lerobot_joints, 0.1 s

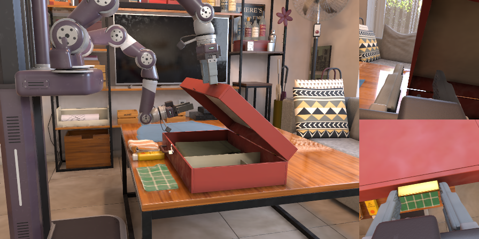R joints 3 43 -16 106 -1 40 -3, 520 -218 366, 12 -1 -99, 0 -100 1, 60. L joints 0 76 39 73 0 -111 0, 555 189 219, 98 0 22, 0 -100 0, 46. Torso joints 634. Base. Camera 173 -1239 423, 22 96 -18, 97 -23 0
{"right_j1.pos": 3.5, "right_j2.pos": 42.6, "right_j3.pos": -15.6, "right_j4.pos": 106.0, "right_j5.pos": -0.5, "right_j6.pos": 39.8, "right_j7.pos": -3.4, "right_grip.pos": 64, "left_j1.pos": 0.1, "left_j2.pos": 76.3, "left_j3.pos": 39.2, "left_j4.pos": 73.1, "left_j5.pos": 0.1, "left_j6.pos": -111.4, "left_j7.pos": 0.0, "left_grip.pos": 49, "t1.pos": 633.7, "forward.pos": 0.0, "left.pos": 0.0, "turn_left.pos": 0.0}

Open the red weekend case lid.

{"right_j1.pos": 3.4, "right_j2.pos": 43.0, "right_j3.pos": -15.6, "right_j4.pos": 105.8, "right_j5.pos": -0.1, "right_j6.pos": 39.4, "right_j7.pos": -3.6, "right_grip.pos": 53, "left_j1.pos": 0.0, "left_j2.pos": 74.4, "left_j3.pos": 41.1, "left_j4.pos": 69.0, "left_j5.pos": 0.1, "left_j6.pos": -107.2, "left_j7.pos": 0.0, "left_grip.pos": 47, "t1.pos": 633.6, "forward.pos": 0.0, "left.pos": 0.0, "turn_left.pos": 0.0}
